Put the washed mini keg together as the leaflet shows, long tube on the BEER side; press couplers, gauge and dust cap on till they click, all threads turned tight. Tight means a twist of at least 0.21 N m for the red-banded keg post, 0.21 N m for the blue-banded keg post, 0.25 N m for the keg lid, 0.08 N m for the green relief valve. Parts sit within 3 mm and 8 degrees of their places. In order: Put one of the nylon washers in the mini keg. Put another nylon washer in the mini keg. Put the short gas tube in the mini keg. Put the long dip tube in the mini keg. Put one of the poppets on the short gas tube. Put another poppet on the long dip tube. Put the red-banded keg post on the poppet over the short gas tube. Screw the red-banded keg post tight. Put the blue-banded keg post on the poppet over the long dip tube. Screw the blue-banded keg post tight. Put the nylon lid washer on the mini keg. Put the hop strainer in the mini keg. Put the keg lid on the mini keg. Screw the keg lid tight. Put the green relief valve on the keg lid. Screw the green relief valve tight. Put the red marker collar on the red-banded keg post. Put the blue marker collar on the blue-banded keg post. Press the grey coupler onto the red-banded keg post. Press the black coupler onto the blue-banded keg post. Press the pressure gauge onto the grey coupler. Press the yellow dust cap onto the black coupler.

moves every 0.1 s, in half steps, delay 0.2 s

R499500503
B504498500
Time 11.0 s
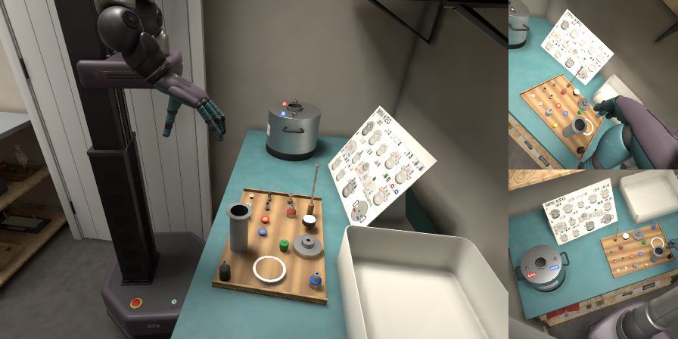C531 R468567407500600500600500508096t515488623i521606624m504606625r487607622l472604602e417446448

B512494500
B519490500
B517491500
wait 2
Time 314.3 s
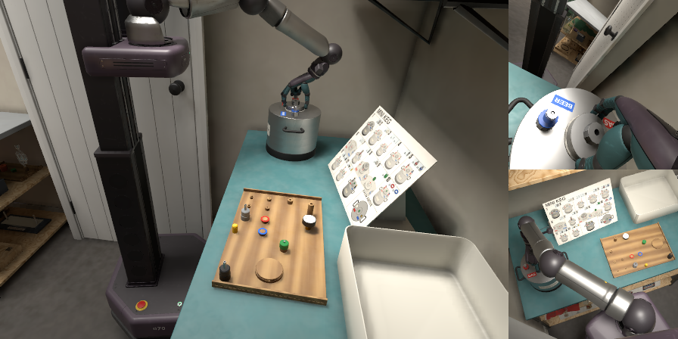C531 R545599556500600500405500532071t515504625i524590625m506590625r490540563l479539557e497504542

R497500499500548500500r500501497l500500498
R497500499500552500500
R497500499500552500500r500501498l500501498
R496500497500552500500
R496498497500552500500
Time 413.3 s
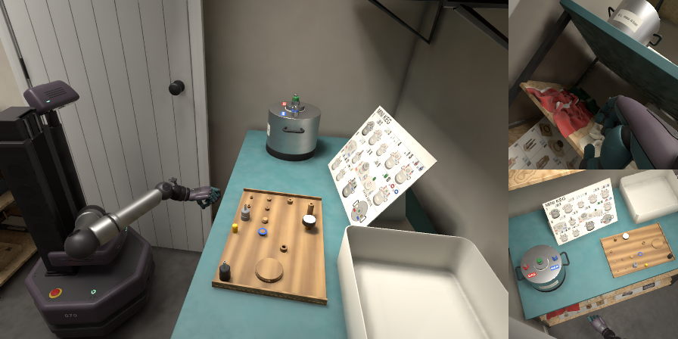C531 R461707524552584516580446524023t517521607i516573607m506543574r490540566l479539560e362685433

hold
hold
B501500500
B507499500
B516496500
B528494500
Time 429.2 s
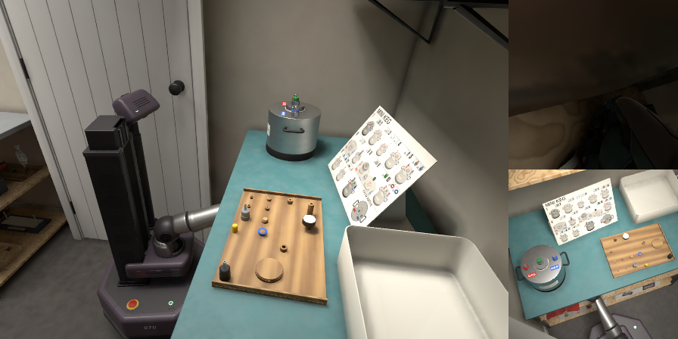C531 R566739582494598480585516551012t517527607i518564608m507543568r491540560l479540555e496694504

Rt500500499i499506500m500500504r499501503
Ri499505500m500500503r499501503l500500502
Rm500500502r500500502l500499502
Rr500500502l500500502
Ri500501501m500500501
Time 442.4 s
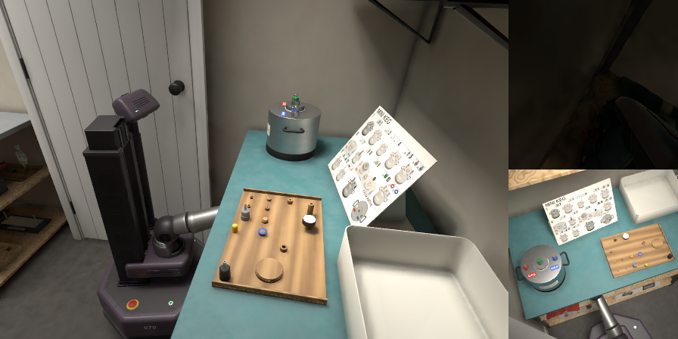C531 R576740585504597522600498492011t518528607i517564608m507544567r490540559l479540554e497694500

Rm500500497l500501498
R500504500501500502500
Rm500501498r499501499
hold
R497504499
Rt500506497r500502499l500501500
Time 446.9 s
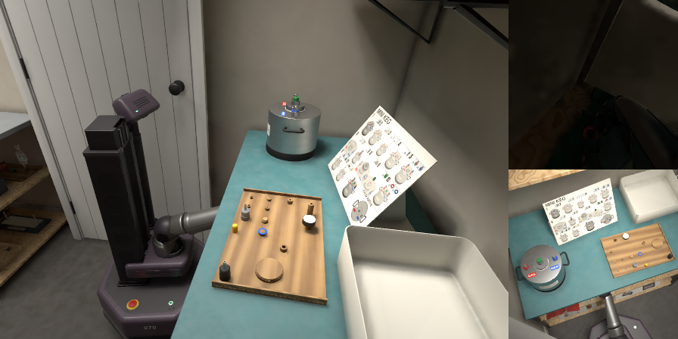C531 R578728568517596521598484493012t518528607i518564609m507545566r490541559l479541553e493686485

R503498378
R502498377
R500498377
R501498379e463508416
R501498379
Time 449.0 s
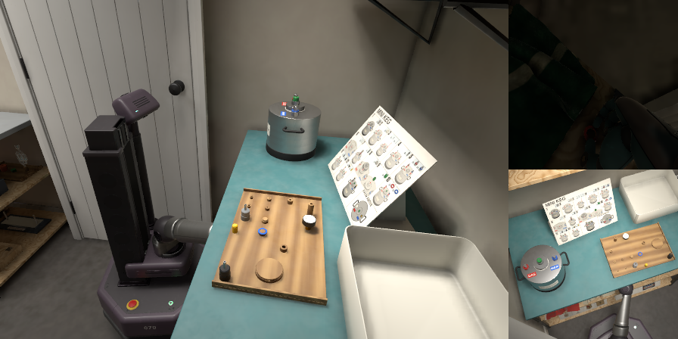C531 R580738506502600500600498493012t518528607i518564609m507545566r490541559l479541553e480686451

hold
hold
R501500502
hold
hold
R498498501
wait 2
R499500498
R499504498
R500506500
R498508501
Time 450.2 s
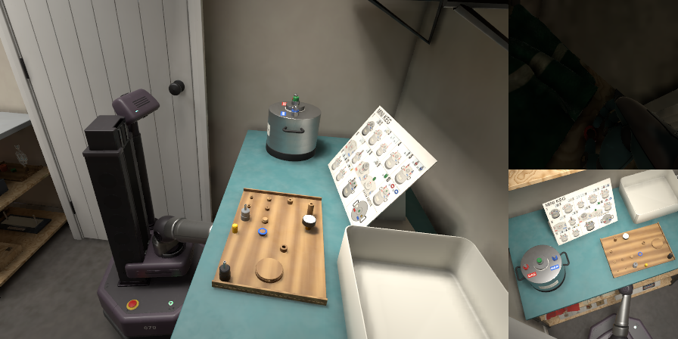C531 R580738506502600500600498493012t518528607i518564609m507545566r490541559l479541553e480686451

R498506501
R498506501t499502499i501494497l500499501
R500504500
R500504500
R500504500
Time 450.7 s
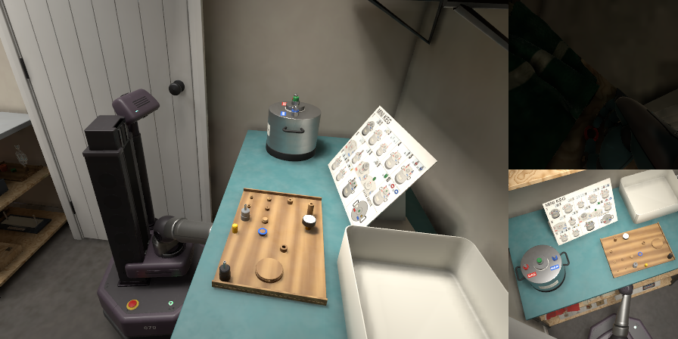C531 R580739506502600500600498493012t518528607i518564609m507545566r490541559l478541553e480686451

R499504498
R499506498
R500498500t499503499i501493497r500501499l501501499
Rm500500499
Rt499503498m500500498r500501498l500501498
hold
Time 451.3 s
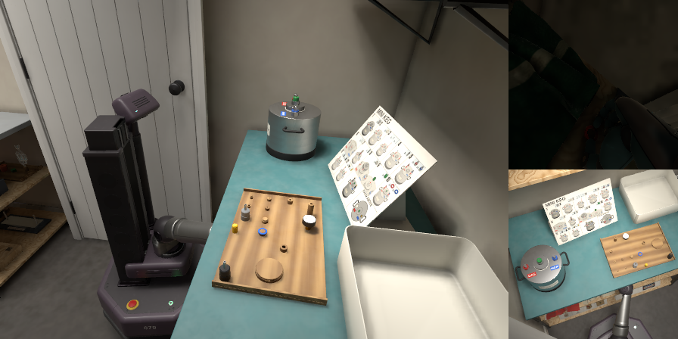C531 R580740506502600500600498493012t518528607i518564609m507545566r490542559l479541554e481687451

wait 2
Rt500502499i501496498
Rt500501500i500499500
Rt500498500i500502500
Rt499495501i499504500
R497500499t499493501i499508500m500500502r500499501l500499501
Rt499497499i499506499m500499505r500500502l501498503
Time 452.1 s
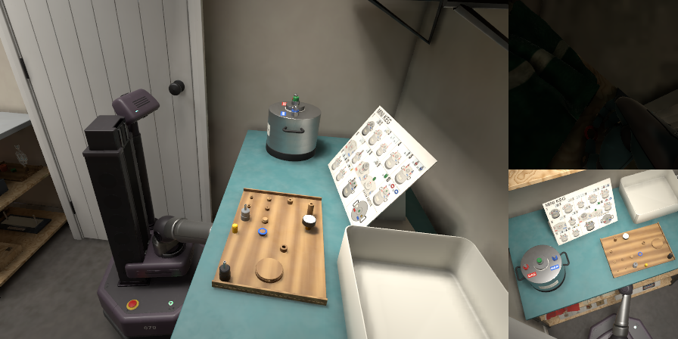C531 R580740506502600500600498493012t518527607i518564609m507545564r490542557l478541552e481687451

Ri500503499m500500506r500497504l501498503
Rm500500506r500499506l501499505
Rm500500505l500500504
R500498500r500501503l500500503
Rr500500502l500500502
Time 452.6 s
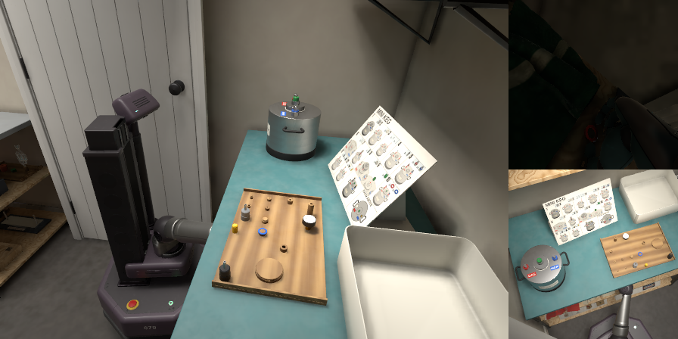C531 R580740506502600500600498493020t517523607i517571608m507544571r490540562l479539556e480687451

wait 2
Rr500500501
R501500502
hold
R501502502
R500502500
R500504500
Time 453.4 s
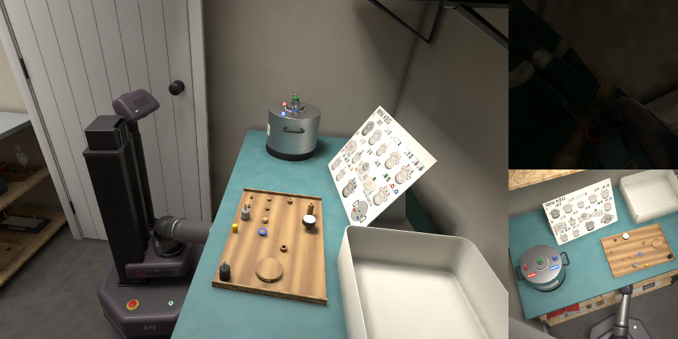C531 R580740507502600500600498493020t517523606i517571608m507544574r490540566l479539559e481687451

hold
R500504500t500501500
hold
R500498500
Rt501501500
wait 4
Rt500504500i500495500
R498500501
R498502501t500504500i500495500
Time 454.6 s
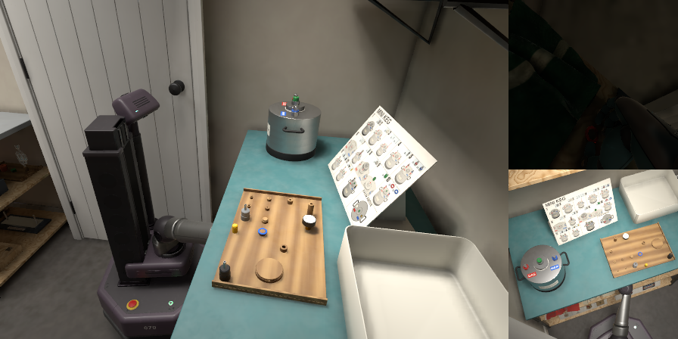C531 R580740507502600500600498493018t517524606i517571608m507544574r490540566l479539559e481687452

Ri500495500
Rt500502500i500495500
R499504498t500498500i500499500
Rt500501499i500498498m500500499r500500498l500500499
R497502499t500502499m500500497r500500497l501500497
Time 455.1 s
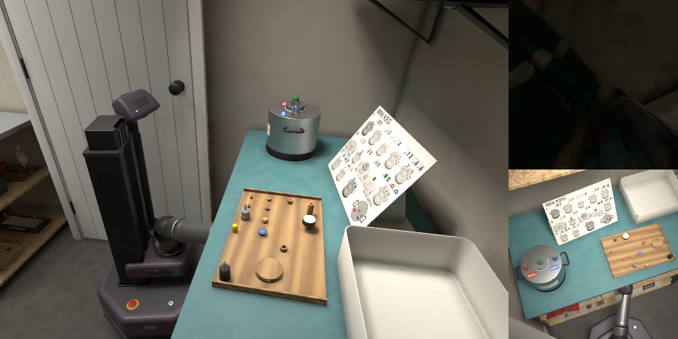C531 R580740507502600500600498493012t517527606i517564608m507544574r490540566l479539559e481687452

Rt500504499i500496499
Rm500500497r500500497
Ri501495499m500500497r500500497l500501498
Rm500500497
Rt500504499i501494498m500500497r500500497l500500498
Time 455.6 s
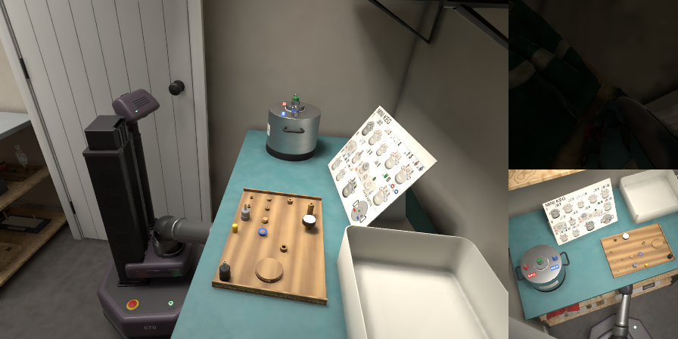C531 R580740507502600500600498493011t517528606i517565608m507544570r490540562l479539556e481687451

R500502500t500504498m500500497l500501498
hold
R500500500t500505498i501493497m500500497r499501498l500501498
R500496500
R499490498
R499482498m500501498r500501498l500501499
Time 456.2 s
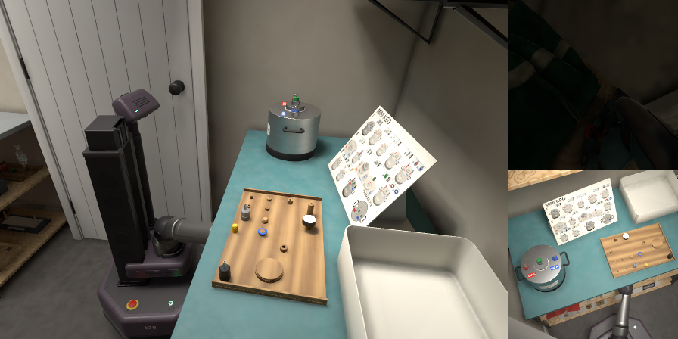C531 R580740507502600500600498493011t517528606i518565608m507544565r490541559l479541553e481687452

R496468500499498494500
R489452501499496485500
R482436504498492474500
R476424505498490470500
R463426507498488470500
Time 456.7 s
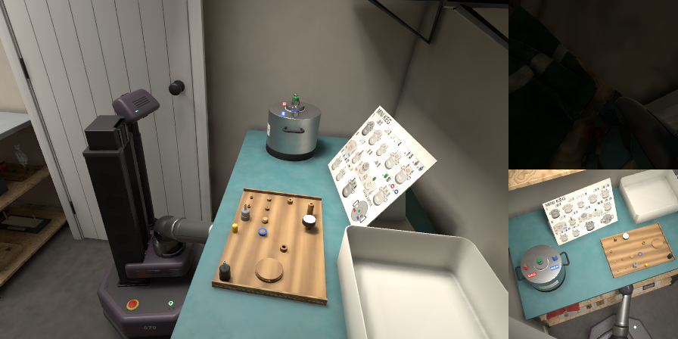C531 R580736507505600500600495494012t517528607i518565608m507545562r490542556l478542551e479685451

R448434508500486473500
R431444509502484477500e432468453
R417448512503482479500e424472450
R409454514503480479500e421476447
R406462513503478479500e417480449
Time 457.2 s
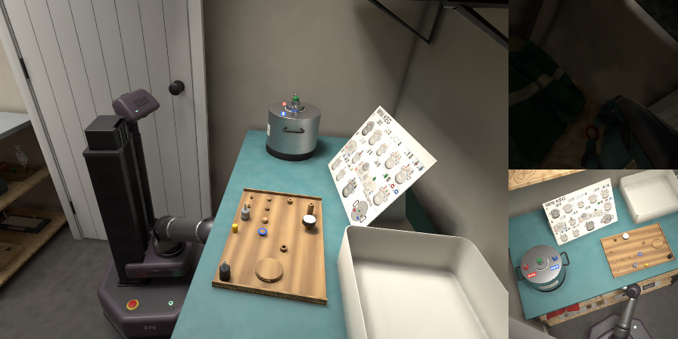C531 R573723508524597500597476502012t517528607i518565608m507545562r490542556l478542551e468676444

R408472512501480479500e421486452
R414482511502480481500
R425488510501484484500
R440494509503486488500
R459496507
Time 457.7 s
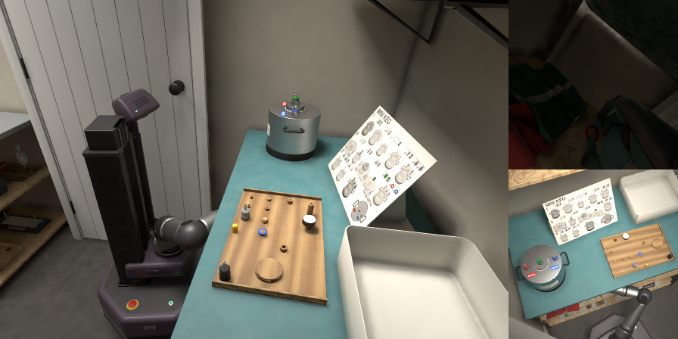C531 R556715510538592506591462514012t517528607i518565608m507545562r490542556l478542551e453673434

hold
hold
hold
hold
B499500500
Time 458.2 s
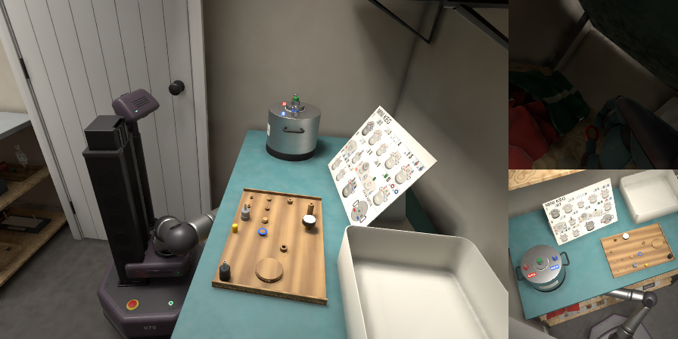C531 R548715512542590509588456519012t517528607i518565608m507545562r490542556l478542551e446673430

B494501500
B484503500
R497498499499500498500 B472506500
B461509500
B452511500
B445512500
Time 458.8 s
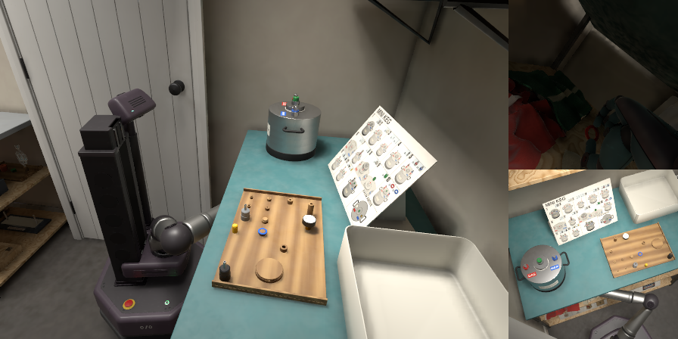C531 R542715512542590510588457519012t517528607i518565608m507545562r490542556l478542551e440673431

B438513500
B434513500
B431514500
B431514500
B433515500
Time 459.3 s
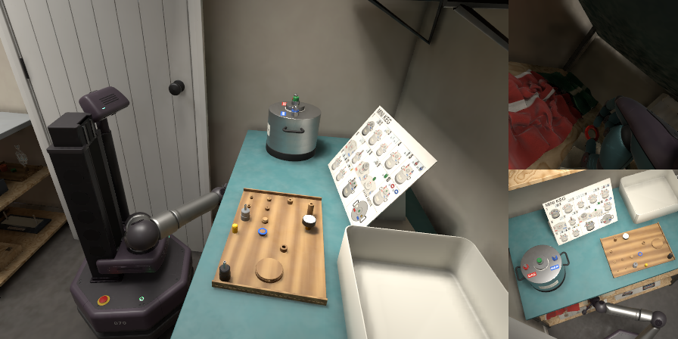C531 R512715516543590509588456519012t517528607i518565608m507545562r490542556l478542551e411673435

B437514500
B442512500
B448510500
B457509500
B467507500
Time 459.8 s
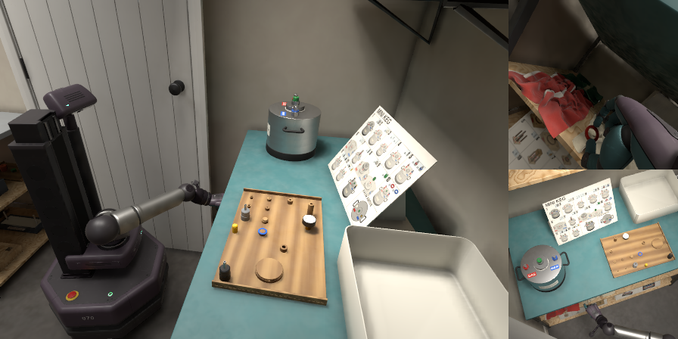C531 R478715520543590509588456519012t517528607i518565608m507545562r490542556l478542551e377673439

B478505500
B488502500
hold
hold
hold
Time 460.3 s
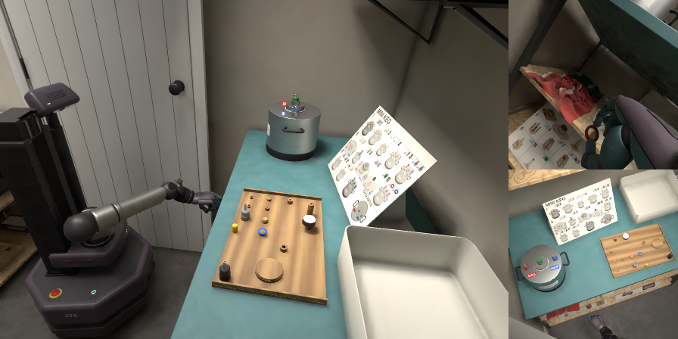C531 R462714522543590509588456519012t517528607i518565608m507545562r490542556l478542551e361673441

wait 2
R498496501
R498492501e500492500
R498484501e500484500
R500474500t501505497i501494498r500501499l500500499e500476500
R500466500e500468500
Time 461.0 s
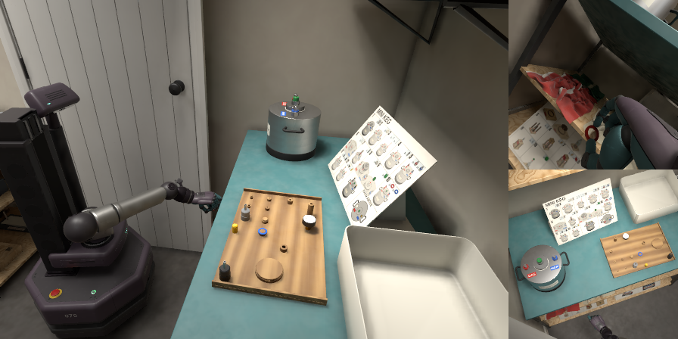C531 R462714522543590509588456519012t517528607i518565608m507545562r490542556l478542551e361673441

R500458500e500460500
R497448499e500452500
R497442499e498444501
R497434499e496440502
R498434501e496440502
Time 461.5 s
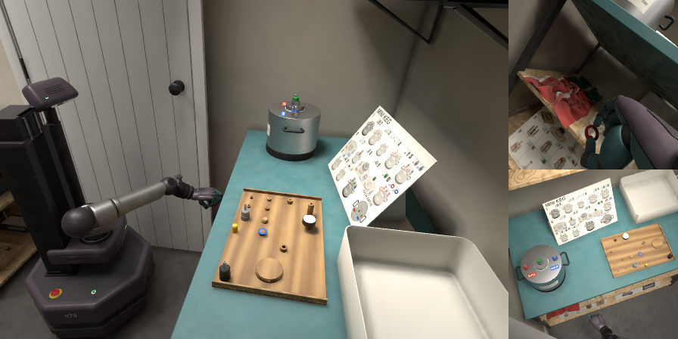C531 R463708522543590509588456519012t518529606i517565608m507545562r490543555l478542550e361666441

R500436500e498442501
R500442500e500444500
R498444501e500444500
R498444501e500444500
R498442501e500444500
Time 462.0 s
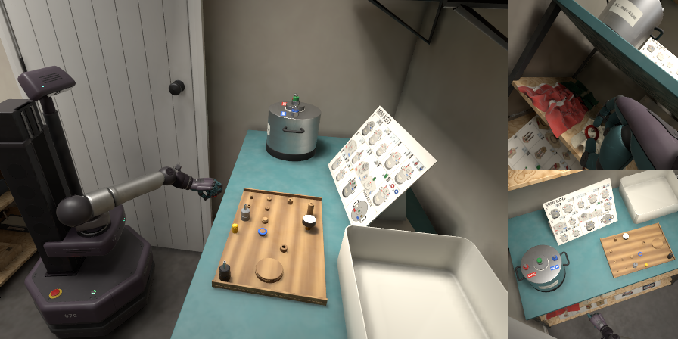C531 R463695522543590509588456519012t518529606i517565608m507545562r490543555l478542550e360655441

R498440501e500444500
R497444499e500444500
R497442499e500444500
R499444498e500444500
R500444500e500444500
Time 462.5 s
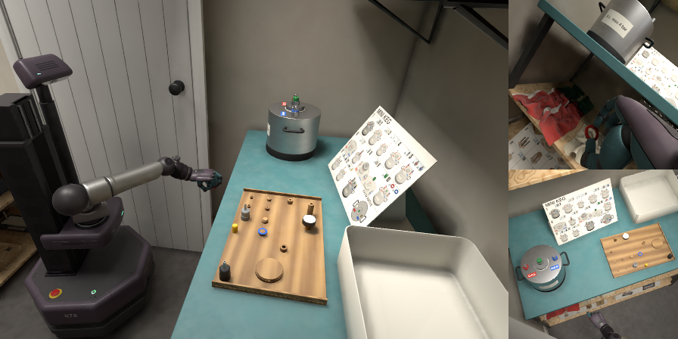C531 R462684522543590509588456519012t518529606i517565608m507545562r490543555l478542550e360643441

R500446500e502446499
R498442501t498504497i501493497e500444500
R498442501e500444500
R498442501e500444500
R498442501e500444500
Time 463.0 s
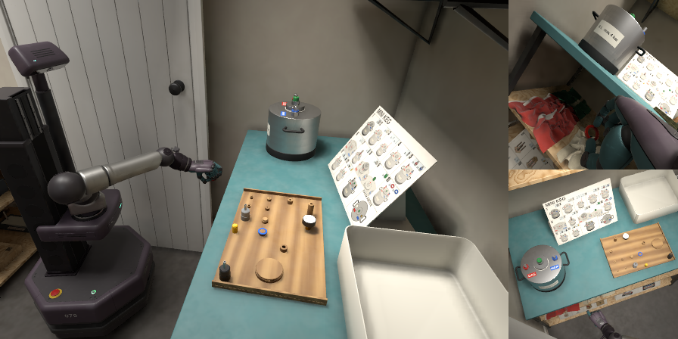C531 R463673522543590509588456519012t518529606i517565608m507545562r490543555l478542550e360632441

R498444501e500444500
R498444501e500444500
R497444499e500446500
R497444499e500446500
R497442499e500444500
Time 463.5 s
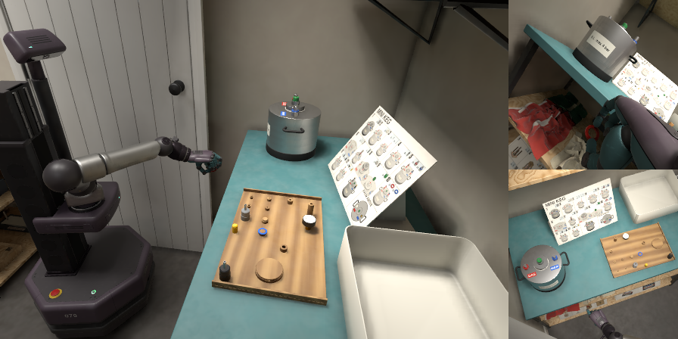C531 R463662522543590509588456519011t517529606i517565608m507545562r490543555l478542550e360621441

R498442501e500444500
R498444501e500444500
R498442501e500444500
R498440501e500442500
R498438501e500442500
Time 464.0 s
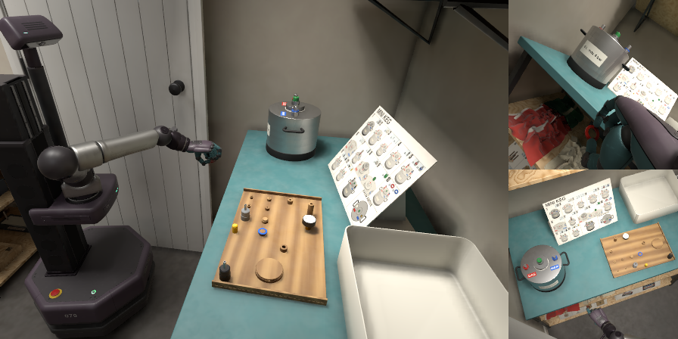C531 R462651522543590509588456519011t517529606i517565608m507545562r490543555l478542550e360610441

R499442498e500444500
R497444499t500504498e500446500
R497446499e500446500
R498444501e500444500
R498442501e500444500
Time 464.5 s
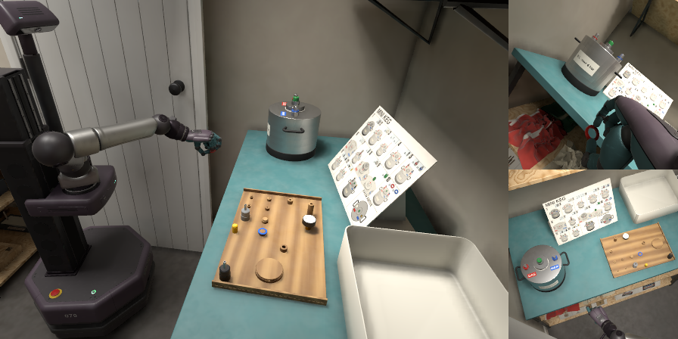C531 R463640522543590509588456519011t517529606i517565608m507545562r490543555l478542550e360599441

R498442501e500444500
R498444501e500444500
R498444501e500446500
R498446501e500448500
R497448499e500450500
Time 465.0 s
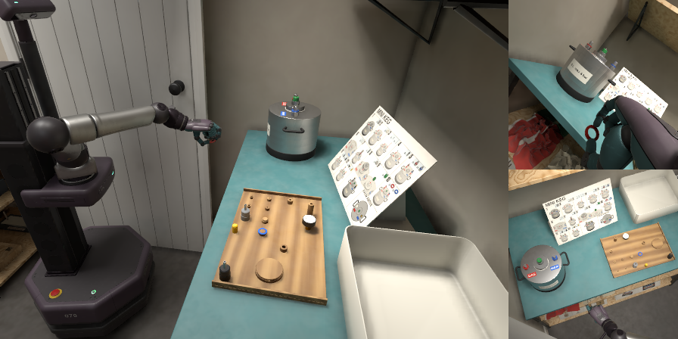C531 R463629522543590509588456519011t517529606i517565608m507545562r490543555l478542550e360588441

R497450499e502450499
R497454499e503450496
R498460501e505454497
R498468501e504464498
R498478501e502476499
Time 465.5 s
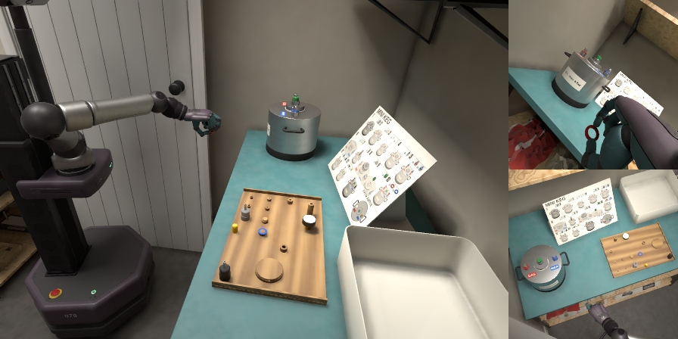C531 R462619522543590509588456519011t517529606i517565608m507545562r490543555l478542550e360578441

hold
hold
hold
hold
R497494499
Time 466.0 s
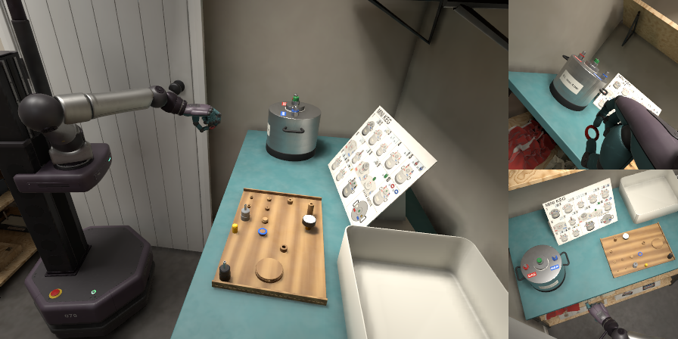C531 R463615522543590509588456519011t517529606i517565608m507545562r490543555l478542550e361573441

R497488499e500492500
R497478499e500482500
R498466501e500470500
R498456501e500458500
R498444501e499448503
R498434501e497440504
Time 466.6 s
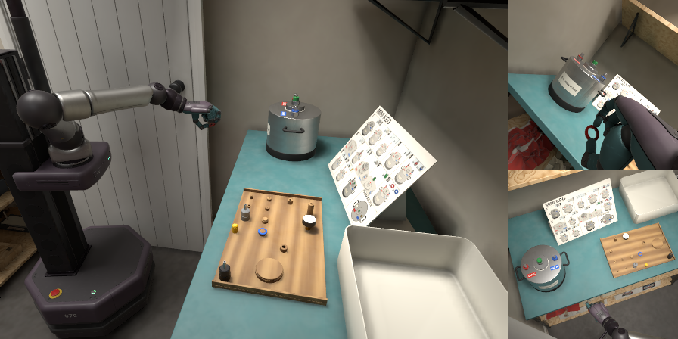C531 R463612522543590509588456519011t517529606i517565608m507545562r490543555l478542550e361571441

R497432499e496438502
R497434499e498438501
R497436499e498438501
R498440501e500442500
R498440501e500442500
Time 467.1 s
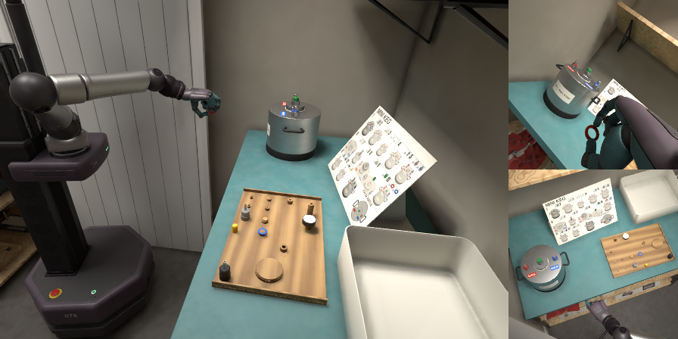C531 R463599522543590509588456519011t517529606i517565608m507545562r490543555l478542550e360560441

R498440501e500442500
R498442501e500442500
R498442501e500442500
R498444501e500444500
R497444499i502492496e500446500
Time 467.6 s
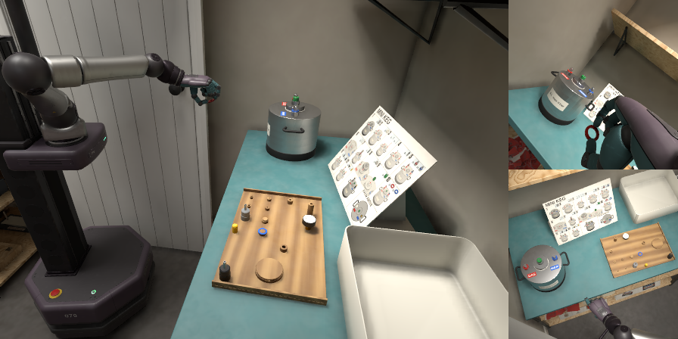C531 R463588522543590509588456519011t517529606i517565608m507545562r490543555l478542550e360548441

R497446499e500446500
R497444499e500446500
R498444501e500446500
R498444501e500446500
R496446502e500446500
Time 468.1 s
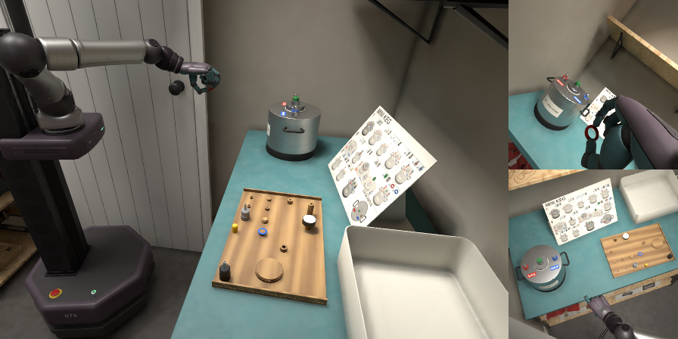C531 R463577522543590509588456519012t517529606i518565608m507545562r490543555l478542550e360537441

R496442500e500446500
R496444500e500446500
R497442499e500446500
R498446501e500446500
R498446501e500446500
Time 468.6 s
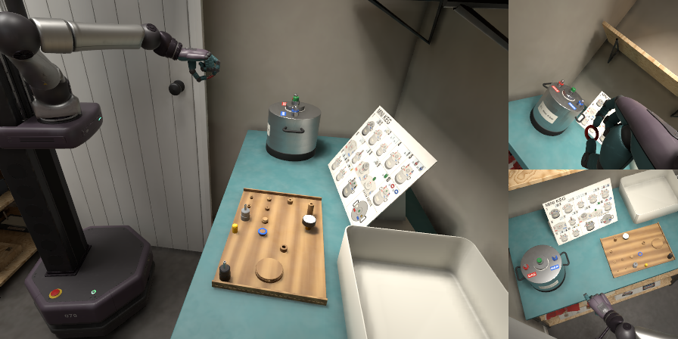C531 R463566522543590509588456519012t517529606i518565608m507545562r490543555l478542550e360526441

R498446501e502446499
R497448499e502446499
R497456499e505450496
R497466499e504462498
R498478501e504476498
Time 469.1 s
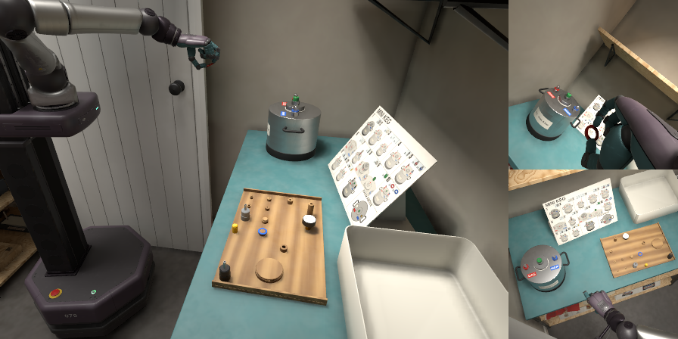C531 R463556522543590509588456519012t517529606i518565608m507545562r490543555l478542550e360515441

hold
hold
hold
hold
R496496500 B503499500
B510498500
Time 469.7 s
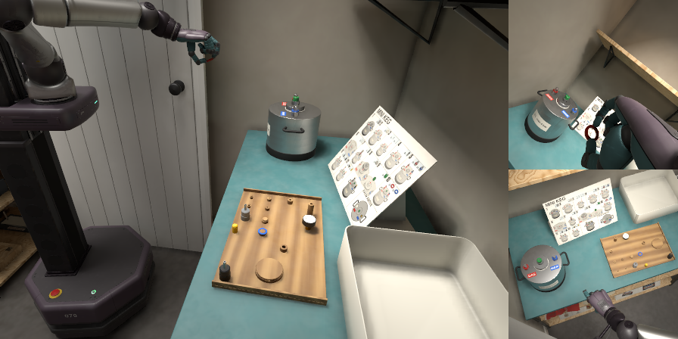C531 R463552522543590509588456519012t517529606i518565608m507545562r490543555l478542550e361510441

B521496500
B531494500
B541492500
Rt501504498 B549490500
B557489500
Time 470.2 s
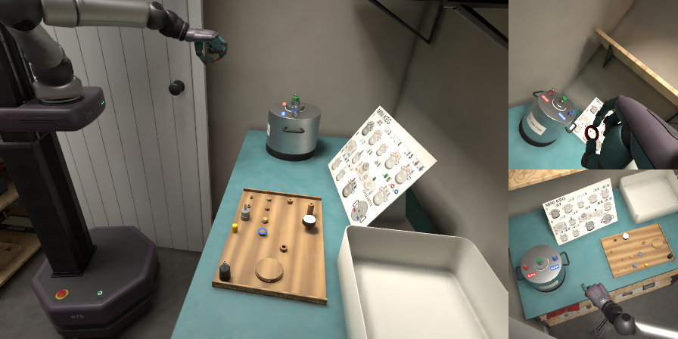C531 R472552521543590509588456519012t517529606i518565608m507545562r490543555l478542550e368510440

B562488500
B566487500
B569486500
B570486500
B569487500
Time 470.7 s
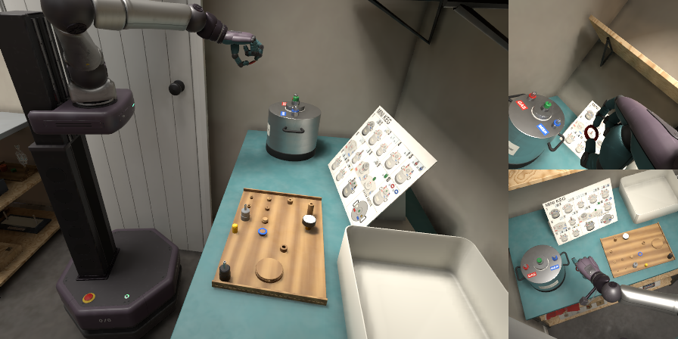C531 R503552518543590509588456519012t518528607i518565608m507545562r490543555l478542550e398510437

B566487500
B562488500
B557489500
B550490500
B541491500
